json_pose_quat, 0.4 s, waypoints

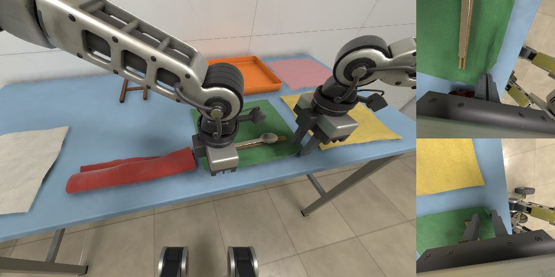R 374 -238 27, 0 0 -100, -98 -21 0, 28. L 318 -16 13, 4 1 -100, -97 -22 -4, 2. Base. Head 0 49. Camera 118 0 344, 66 0 -75, 0 -100 0
{"right": {"position": [0.374, -0.238, 0.027], "rotation": [0.002, 0.778, -0.628, 0.000], "gripper": 0.028}, "left": {"position": [0.318, -0.016, 0.013], "rotation": [0.016, -0.780, 0.625, -0.016], "gripper": 0.002}, "base": [0.000, 0.000, 0.000], "head": [0.000, 0.849]}

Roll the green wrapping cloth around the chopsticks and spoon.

{"right": {"position": [0.369, -0.238, 0.025], "rotation": [0.002, 0.779, -0.628, 0.000]}, "left": {"position": [0.318, -0.015, 0.010], "rotation": [0.016, -0.780, 0.625, -0.014], "gripper": 0.003}, "head": [-0.001, 0.850]}
